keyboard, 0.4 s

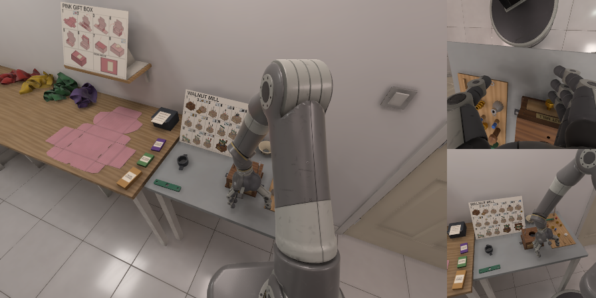R 115 824 440, 19 96 -22, -91 25 33, 124, tips 0 -75 175, 30 72 178, 0 72 178, -30 73 178. Base. Camera 900, 0 74 67, 100 0 0

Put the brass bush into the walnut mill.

> d16 r37 s21 i2 e11 l1
